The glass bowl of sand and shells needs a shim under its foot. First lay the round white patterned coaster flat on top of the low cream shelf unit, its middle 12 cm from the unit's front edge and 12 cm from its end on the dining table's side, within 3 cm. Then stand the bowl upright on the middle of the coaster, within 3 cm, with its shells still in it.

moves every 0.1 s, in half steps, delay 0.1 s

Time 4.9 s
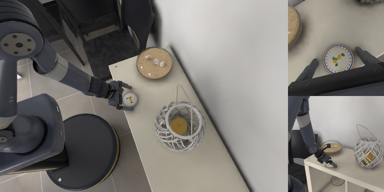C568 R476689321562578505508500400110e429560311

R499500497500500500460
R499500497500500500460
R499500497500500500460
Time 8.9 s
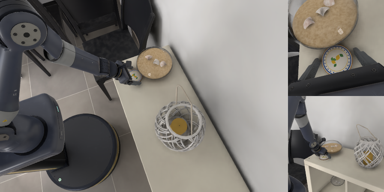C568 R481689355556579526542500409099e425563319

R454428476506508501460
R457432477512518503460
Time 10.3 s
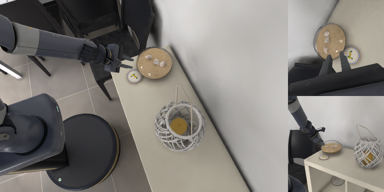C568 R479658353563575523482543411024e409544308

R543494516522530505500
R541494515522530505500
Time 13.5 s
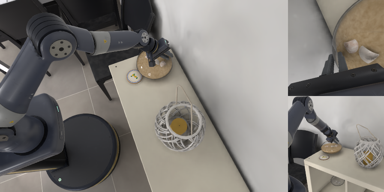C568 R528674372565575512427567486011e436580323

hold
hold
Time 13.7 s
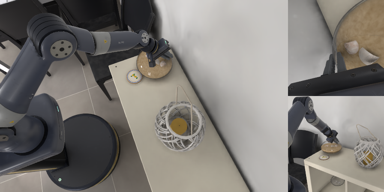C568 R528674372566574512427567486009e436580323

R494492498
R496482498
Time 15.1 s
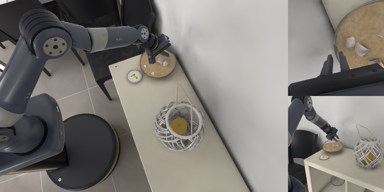C568 R528668372566574513427567486020e435576322

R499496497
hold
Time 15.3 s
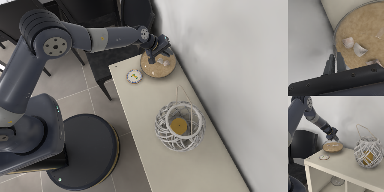C568 R527669372565575513427567486007e435577322

R499492497500500500517
R498492499502500501500
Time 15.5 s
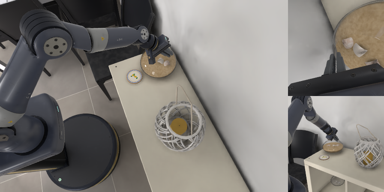C568 R528669372566574512427567486006e435577322

hold
hold
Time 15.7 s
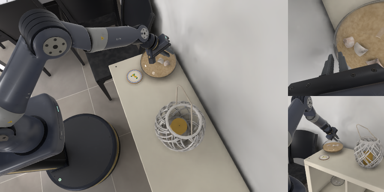C568 R528667372566574513427567486020e434576322

R503504499
R508512501
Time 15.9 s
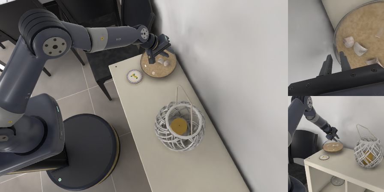C568 R528668372566574513427567486023e434576322

R512518503
R514520504
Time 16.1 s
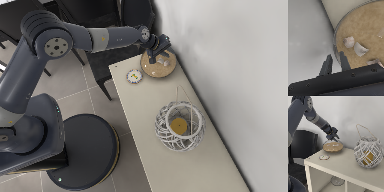C568 R529669373566574513427567486023e435578322

R514516504
R512514503
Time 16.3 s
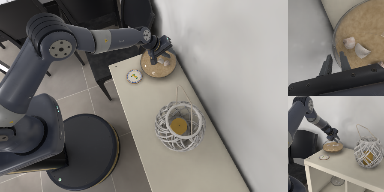C568 R530671373566574513427567486023e436580323

R508510501
hold
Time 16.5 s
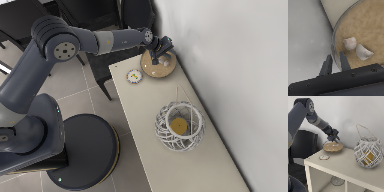C568 R531673374565574513427567486023e437583323

hold
hold
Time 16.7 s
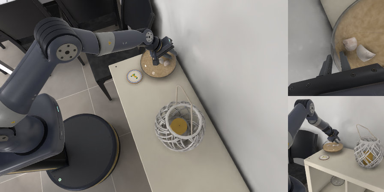C568 R532674374565575513427567486023e438584323

R499498497500500500476
hold
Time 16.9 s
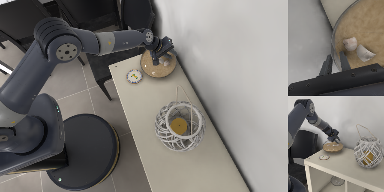C568 R532674374566574513427567486023e438584323

hold
hold
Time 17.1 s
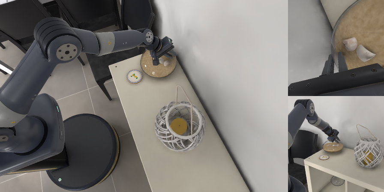C568 R532674374566574513427567486010e438584323

hold
hold
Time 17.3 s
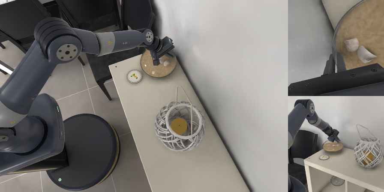C568 R533674374566574513428567485008e438584323

R494492499
R496480500
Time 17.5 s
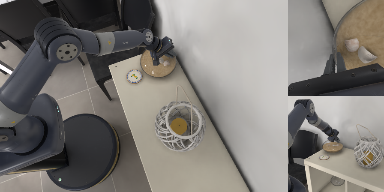C568 R533674374567573512428568485008e438584323

R496468498
R496460498
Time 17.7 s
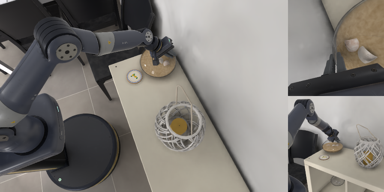C568 R532673374567574513428568486008e438583323

R493464495
R494476498
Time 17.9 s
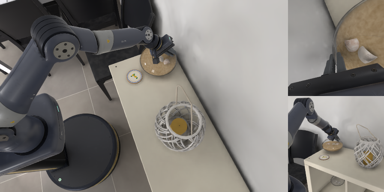C568 R533671374567573513428568486008e437581323

R497486497499500506500
hold
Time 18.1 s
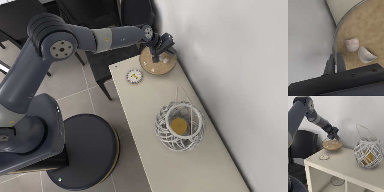C568 R532668374567573513428568486008e436580322

hold
hold
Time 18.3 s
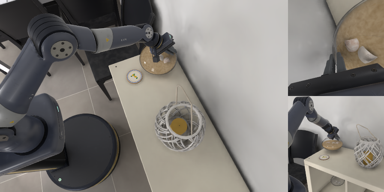C568 R532668374566574513427567486008e436580322

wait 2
R493494497499500506500
hold
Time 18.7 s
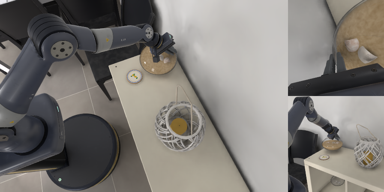C568 R532668374566574513427567486008e437580322

hold
R495492496
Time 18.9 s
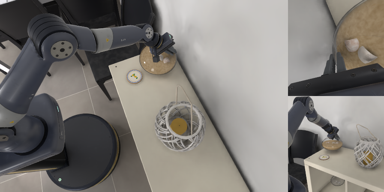C568 R532668374565575513427567486008e436580322

hold
R493494495
R481494490
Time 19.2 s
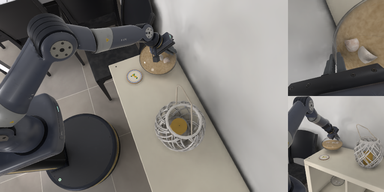C568 R532668374565575513427567486008e436580322

R465490481
R446488473498502504500
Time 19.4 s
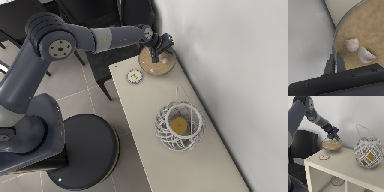C568 R530668373565574513427567486008e436579322

R432488465
R423490461498504506500
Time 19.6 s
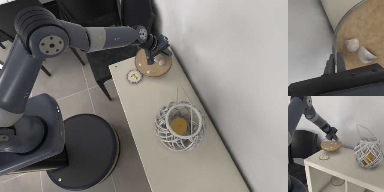C568 R524667370566574513427567486008e434574321

R420492457
R419496457
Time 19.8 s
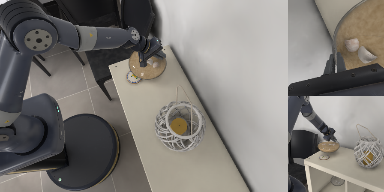C568 R516666366566575512427567487008e430568320

R419500457500504504500
R429508463
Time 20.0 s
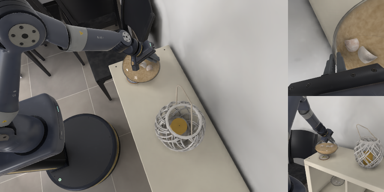C568 R508666362566574512427567487008e426563318

R445516472
R465520481
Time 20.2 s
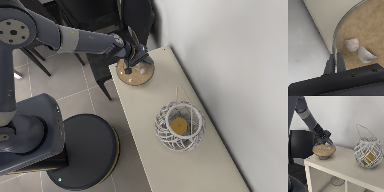C568 R503667360566574512427567488008e423559317

R479518487
R489518491
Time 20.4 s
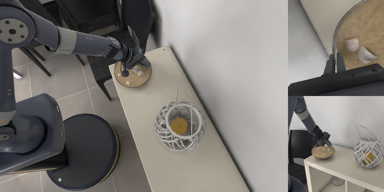C568 R499670358566574511427567488008e423559318

R492514492
R493508495
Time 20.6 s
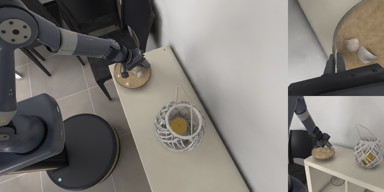C568 R499672358566574511427567488008e423560318

hold
hold
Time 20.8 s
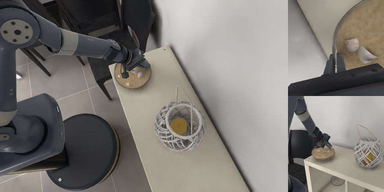C568 R499673358566574511427567488008e424560319

R497492497
hold
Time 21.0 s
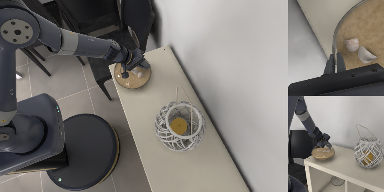C568 R499673358566575511426567488008e424561319

R497494497
hold
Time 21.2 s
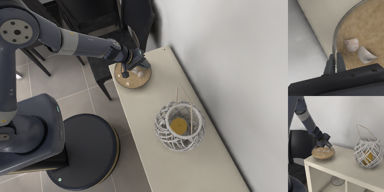C568 R499672358566575511426567488008e423560318

hold
hold
R495500496500500500515
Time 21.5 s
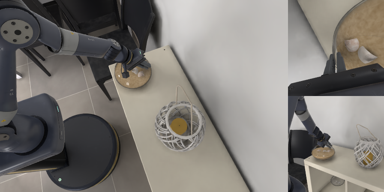C568 R499673358566575511426567488008e424561319

hold
hold
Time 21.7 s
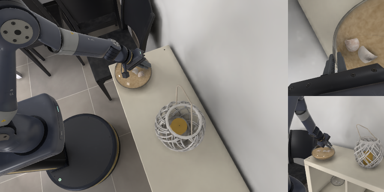C568 R499672358567574511427568488014e424561319

hold
hold
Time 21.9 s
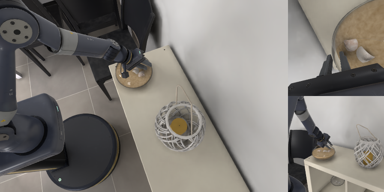C568 R499672358566574511427567488023e423560319

R485492494
R472480490
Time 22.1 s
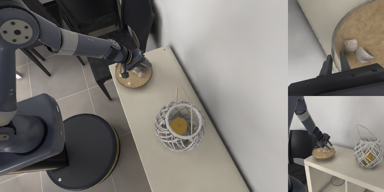C568 R499673358566574511427567488023e424561319

R461462490
R454450491
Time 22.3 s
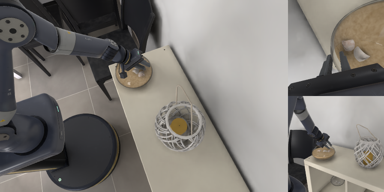C568 R497672357566575511426567488023e422558318

R447434491
R442422488500500500540
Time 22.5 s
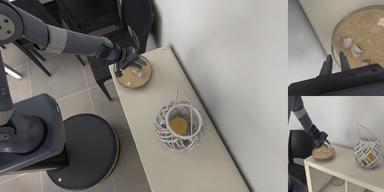C568 R491666356566575511426567488023e417553316

R444420489500500500540
R450424490500500500540
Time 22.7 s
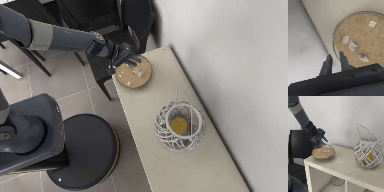C568 R487660355566574511426567488023e411547312

R462440492500500500534
R474458495
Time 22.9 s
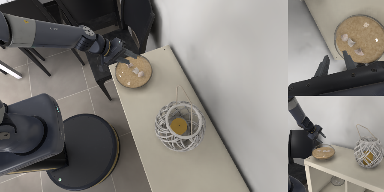C568 R479649354566574511427567488045e404541308

R486476496
hold
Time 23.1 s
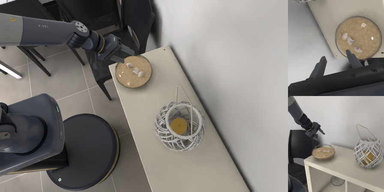C568 R476645354566574511427567488063e400539305

hold
hold
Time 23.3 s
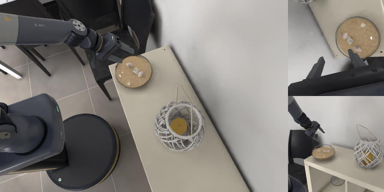C568 R476644353566574511427567488070e399538304

hold
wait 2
R502498501
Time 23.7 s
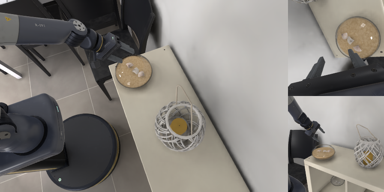C568 R476644354566574511427567488070e399538304

hold
hold
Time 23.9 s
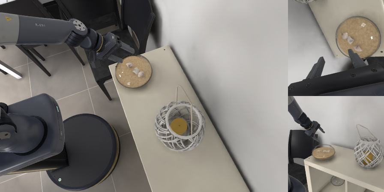C568 R476643354566574511427567488070e399538304

hold
hold
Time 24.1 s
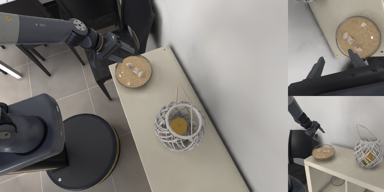C568 R476643354566574511427567488070e399538304

hold
hold
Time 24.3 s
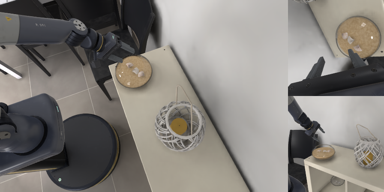C568 R476644354566574511427567488070e399538304

hold
hold
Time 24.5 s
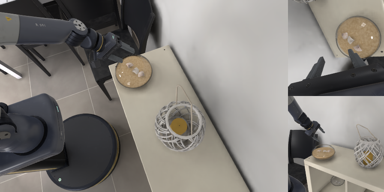C568 R476644354566574511427567488070e399538304

hold
hold
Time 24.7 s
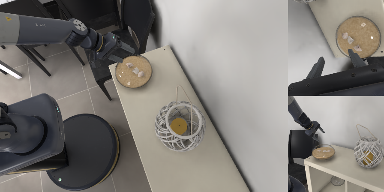C568 R476644354566574511427567488070e399538304

done
